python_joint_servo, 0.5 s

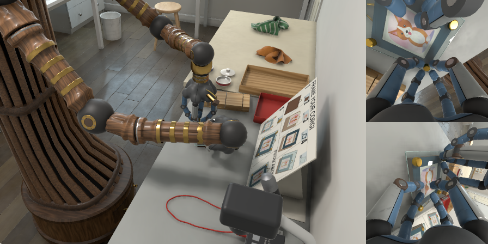R joints 22 39 -27 61 65 -102 -47, 750 -137 51, -15 73 -67, 59 61 53, 28, tips 0 -24 179, 24 0 179, 0 24 179, -24 -1 179. L joints 15 47 -70 88 45 -103 144, 652 -47 44, -1 0 -100, -9 -100 1, 23, tips 0 21 179, 23 0 179, 0 -21 179, -22 0 180. Torso joints 359. Base. Camera 772 -1023 822, -14 76 -63, 98 20 2
right.servo_j([0.389, 0.680, -0.471, 1.069, 1.139, -1.778, -0.829])
right.gripper.move(0.028)
right.move_thumb(0.000, -0.024, 0.179)
right.move_index(0.024, 0.000, 0.179)
right.move_middle(0.000, 0.024, 0.179)
right.move_ring(-0.024, -0.001, 0.179)
left.servo_j([0.264, 0.826, -1.222, 1.532, 0.793, -1.794, 2.519])
left.gripper.move(0.023)
left.move_thumb(0.000, 0.021, 0.179)
left.move_index(0.023, 0.000, 0.179)
left.move_middle(0.000, -0.021, 0.179)
left.move_ring(-0.022, 0.000, 0.180)
torso.move(0.359)
base.move(0.000, 0.000, 0.000)

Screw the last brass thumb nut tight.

right.servo_j([0.386, 0.675, -0.474, 1.055, 1.133, -1.772, -0.836])
right.gripper.move(0.044)
right.move_thumb(0.000, -0.040, 0.185)
right.move_ring(-0.044, -0.005, 0.185)
left.servo_j([0.263, 0.835, -1.234, 1.529, 0.796, -1.789, 2.488])
left.gripper.move(0.000)
left.move_thumb(0.000, 0.016, 0.178)
left.move_index(0.016, 0.000, 0.178)
left.move_middle(0.000, -0.012, 0.178)
left.move_ring(-0.012, 0.000, 0.178)
